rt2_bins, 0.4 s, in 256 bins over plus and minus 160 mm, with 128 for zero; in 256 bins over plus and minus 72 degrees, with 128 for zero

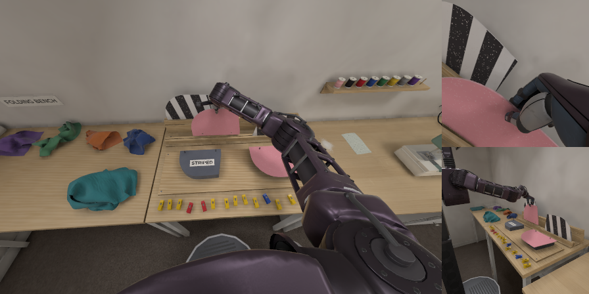R 670 -112 217, 12 -2 -99, 98 -15 12, 0, tips 13 32 103, 19 41 105, 5 41 104, -8 34 48, -18 35 43. Base. Head -12 53. Camera 124 -17 672, 58 -12 -80, -21 -98 0

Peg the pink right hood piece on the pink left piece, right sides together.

0 116 128 130 137 129 132 255 128 128 128 128 128 128 128 128 128 127 129 128 128 128 128 128 128 128 128 128
